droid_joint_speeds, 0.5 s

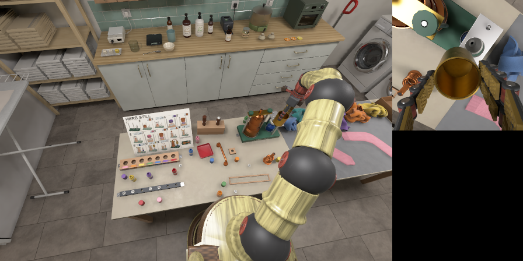R joints 31 46 22 57 0 56 107, 671 -388 1064, -1 1 -100, 67 -75 -2, 67. Torso joints 417. Base. Camera 50 182 1895, 53 -2 -85, -3 -100 0

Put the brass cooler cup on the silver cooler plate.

[-0.03, 0.25, -0.14, -0.28, 0.00, 0.17, 0.03, 0.57, 0.000, 0.000, 0.000, 0.000]
